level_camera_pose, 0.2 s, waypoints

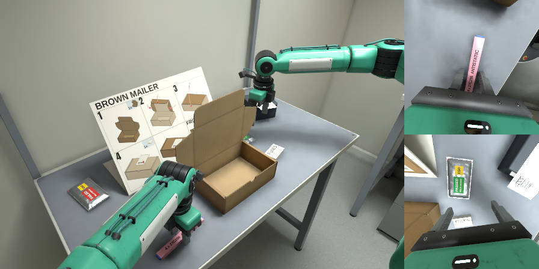R 213 544 862, 1 100 -1, 59 0 80, 93. L -58 631 416, 0 100 0, 73 0 -68, 36. Base. Camera 646, 0 59 81, 100 0 0
R553636466501600499559500580093 L485658354500600500573500432036 B500500500

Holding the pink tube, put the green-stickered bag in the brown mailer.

R543642466500600500559500580093
